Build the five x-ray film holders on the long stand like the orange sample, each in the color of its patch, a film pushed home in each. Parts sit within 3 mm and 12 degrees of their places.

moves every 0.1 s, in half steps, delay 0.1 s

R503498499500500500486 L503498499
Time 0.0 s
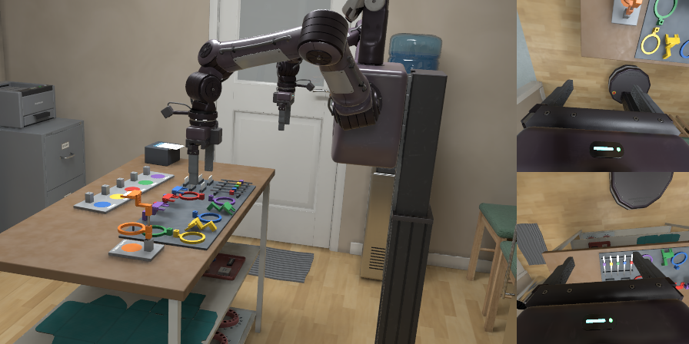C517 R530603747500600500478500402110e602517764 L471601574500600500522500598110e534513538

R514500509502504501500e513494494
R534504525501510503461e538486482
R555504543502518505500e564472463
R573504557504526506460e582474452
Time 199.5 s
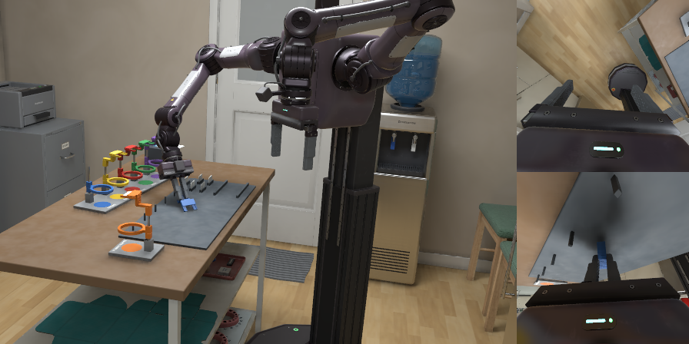C517 R446658692532582453584499555013e462547766 L522581544500600500447500585110e593493563

R502498501500500500540
R502498501500500500540
R502498501500500500540
hold
hold
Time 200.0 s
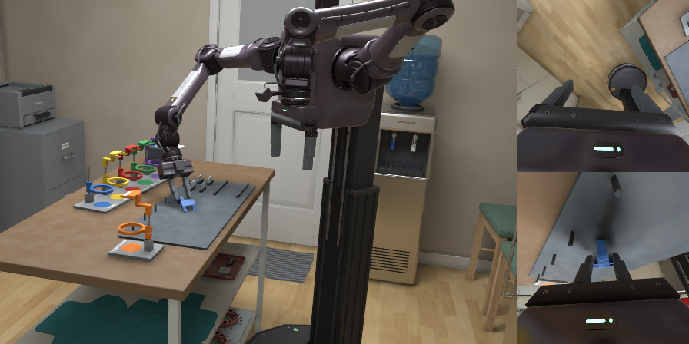C517 R446658692532582453584499555044e462547766 L522581544500600500447500585110e593493563

hold
hold
R493478513
R487456525
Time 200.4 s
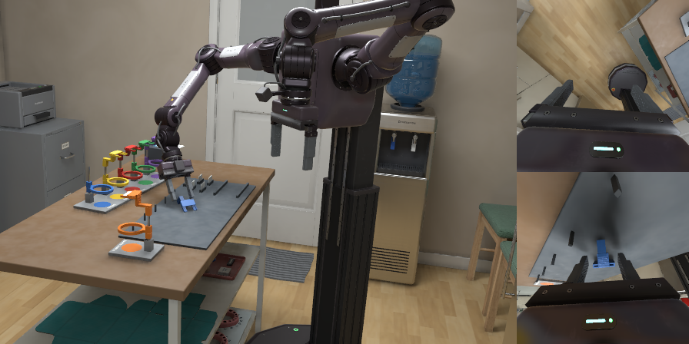C517 R446657693532582453584499555055e462547766 L522581544500600500447500585110e593493563

R487442525
R492434518
R494420511
R495412507
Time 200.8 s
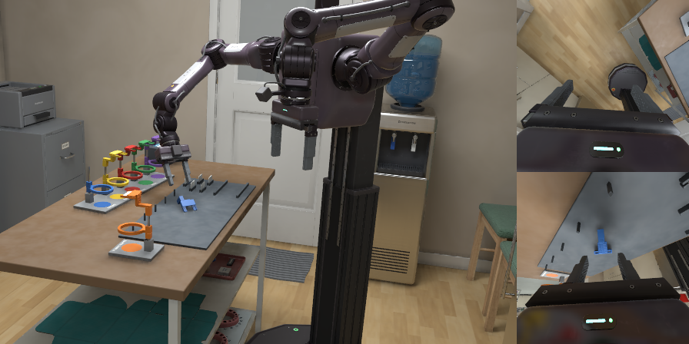C517 R443643697531582453584499555055e466542772 L522581544500600500447500585110e593493563

R499430504
R501454503
R501476503
hold
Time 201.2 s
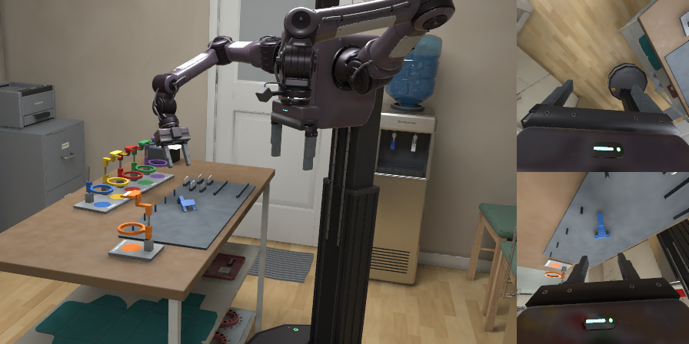C517 R442630698531582453584500555055e471539776 L522581544500600500447500585110e593493563

hold
hold
R503500499
hold
hold
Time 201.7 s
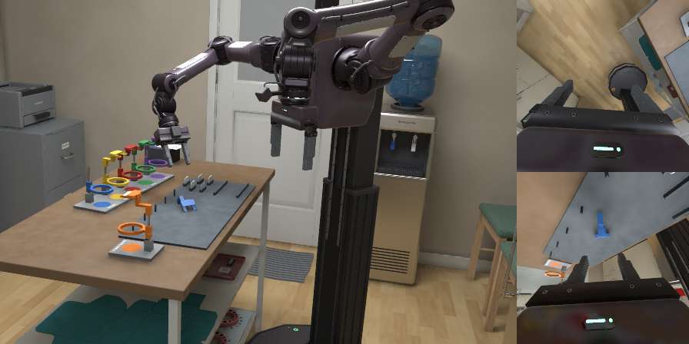C517 R442630698532582453584499555055e471539776 L522581544500600500447500585110e593493563

hold
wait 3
R502476501500500500495
R502452501500500500486
R502430501
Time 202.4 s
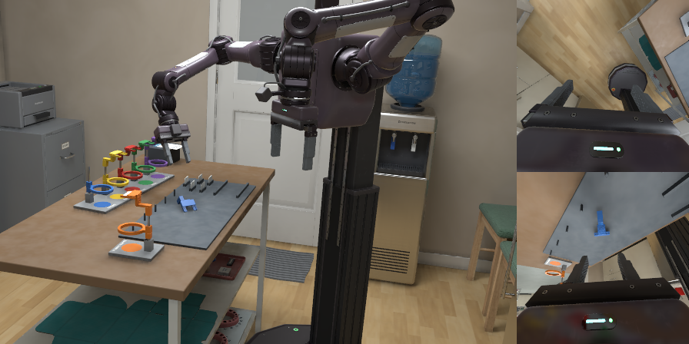C517 R442626698532582453584499555055e472539777 L522581544500600500447500585110e593493563

R504418499500500500481
R502420501
R502432501
R503454499
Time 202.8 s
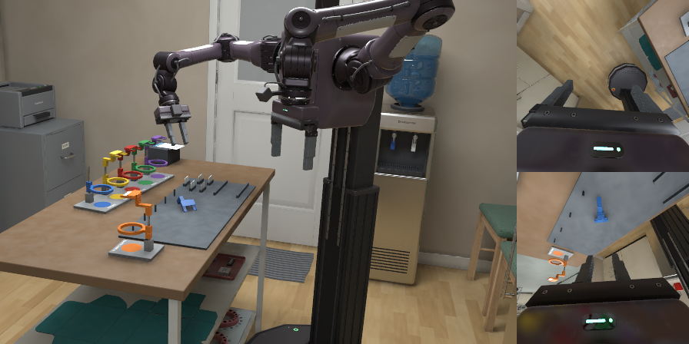C517 R442610698531582453584499554034e476537780 L522581544500600500447500585110e593493563

R503474499
R502488501
R502496501500500500497
hold
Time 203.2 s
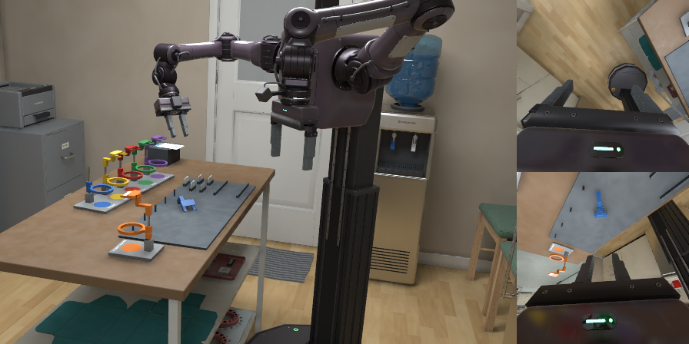C517 R442605698532582453584499555034e476537780 L522581544500600500447500585110e593493563

R502498501500500500497
R502498501500500500497
hold
hold
B501502498
